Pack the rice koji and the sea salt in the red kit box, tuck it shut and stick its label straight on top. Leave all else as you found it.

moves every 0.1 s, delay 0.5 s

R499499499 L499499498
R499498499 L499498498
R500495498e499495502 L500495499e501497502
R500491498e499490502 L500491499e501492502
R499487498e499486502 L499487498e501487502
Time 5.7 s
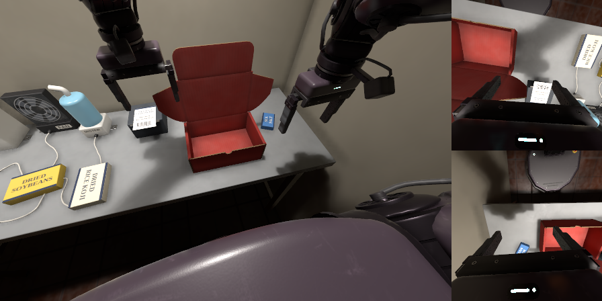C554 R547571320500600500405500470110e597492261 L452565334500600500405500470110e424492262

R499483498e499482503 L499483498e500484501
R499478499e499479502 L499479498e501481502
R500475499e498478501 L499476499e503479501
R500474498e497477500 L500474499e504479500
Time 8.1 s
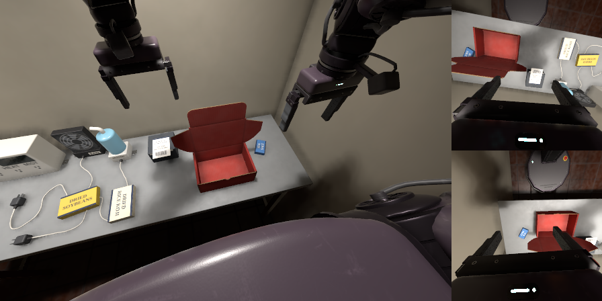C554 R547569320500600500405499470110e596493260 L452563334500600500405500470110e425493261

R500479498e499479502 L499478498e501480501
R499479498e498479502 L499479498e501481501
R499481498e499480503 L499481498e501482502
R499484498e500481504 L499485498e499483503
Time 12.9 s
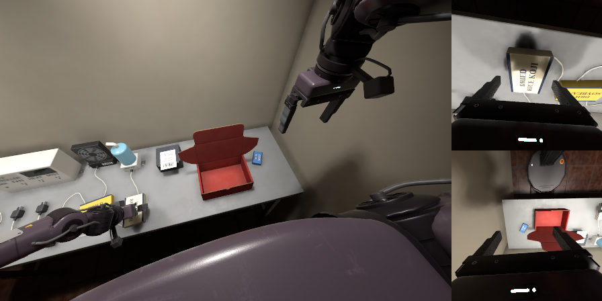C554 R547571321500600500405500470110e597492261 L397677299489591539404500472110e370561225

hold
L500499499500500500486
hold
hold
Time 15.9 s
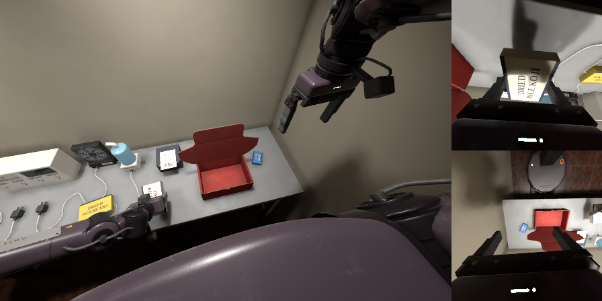C554 R547570321500600500405500470110e597492261 L426663308481577561405500470084e373567239

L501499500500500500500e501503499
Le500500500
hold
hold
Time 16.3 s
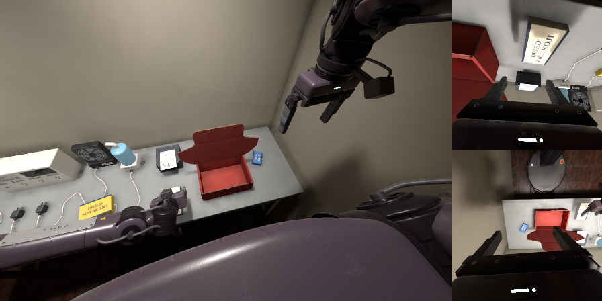C554 R547571320500600500405500470110e597492261 L447656311480573565405500470081e380579247

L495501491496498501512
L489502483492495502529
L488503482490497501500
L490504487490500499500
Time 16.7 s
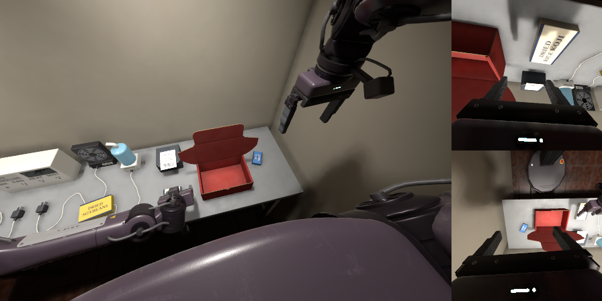C554 R547571321500600500405500470110e597492261 L451655312480574565405500470081e382584247

L489506490490502499500
L487510490491504498500e523525457
L484517489493506495500e513510464
L485519492496507493500e503500474
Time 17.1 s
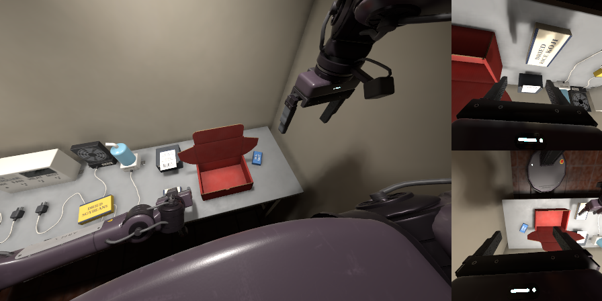C554 R547571320500600499405499470110e597492261 L449655309477577559406497467081e383591237

L489517496498505495500e497496488
L494512499499502498500e496496498
Le498499500
hold
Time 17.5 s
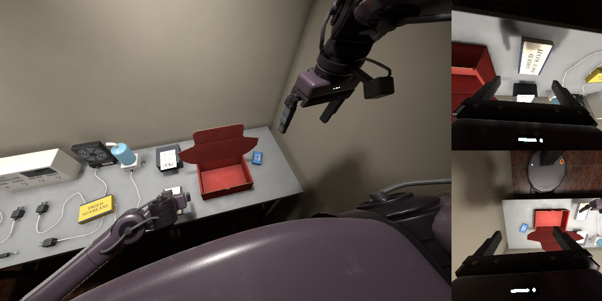C554 R547571321500600500405500470110e597492262 L444659304480586547404494471110e392606215

hold
hold
L499508503
L498517508
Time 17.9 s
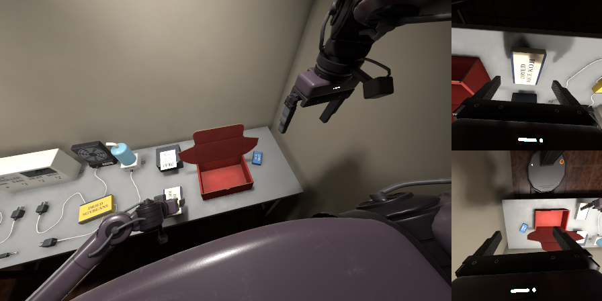C554 R547571321500600500405500470110e597492261 L439666302490589544402500479110e392605208

L498522511
L499524512
L499522511
L498518508501500500487
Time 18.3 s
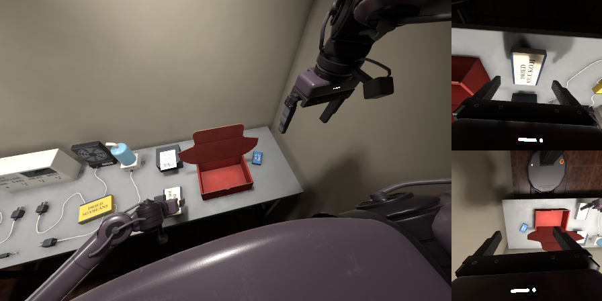C554 R547571321500600500405500470110e597492261 L439666302490589544402500479110e392605208

L498514506
L499510504
L500505501
hold
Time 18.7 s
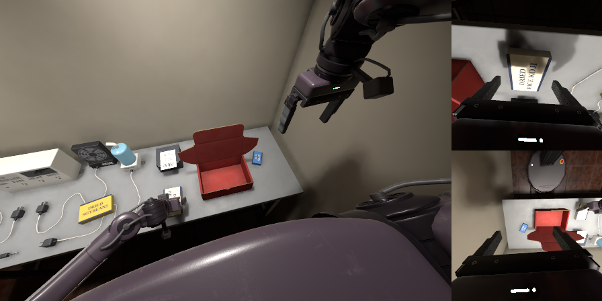C554 R547571321500600500405500470110e597492261 L438676307490589544402500478110e392606213

hold
L500499499500500500486
hold
hold
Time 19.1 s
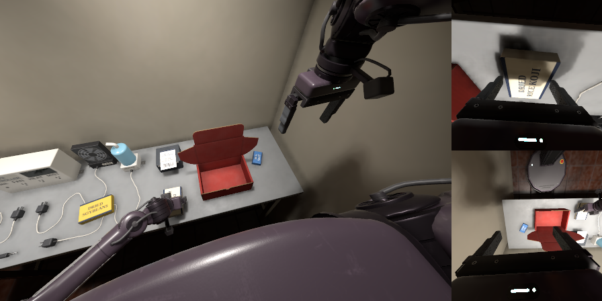C554 R547571321500600500405500470110e597492261 L438683310490589545402500479097e393607216

L500499499500500500497
hold
hold
hold
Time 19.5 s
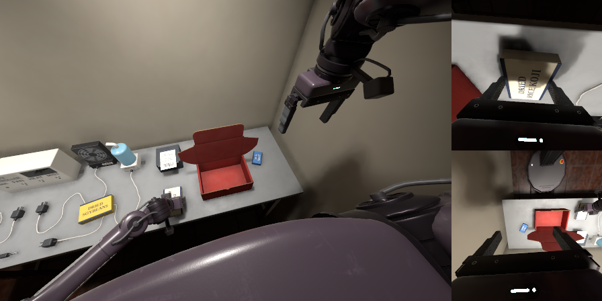C554 R547571321500600500405500470110e597492261 L438683311490589545402500478085e393607216

hold
L503488500
L506476501501500499500
L513467503
L520462505501499499500
L526461508502499498500e521517507
L531464510503499498500e526519511
L535468513e532520516
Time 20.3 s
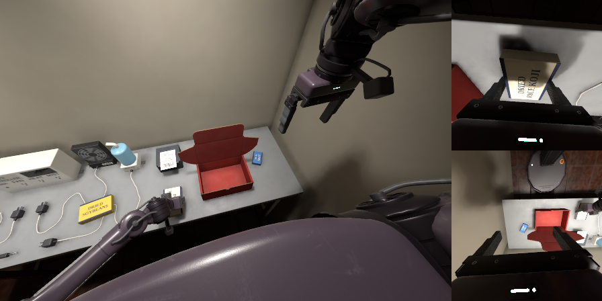C554 R547571321500600500405500470110e597492261 L438681311490589544402500479084e394607216

L538474513501500499500e534518521
L541480514e531514527
L543486515
L544490515499499501500
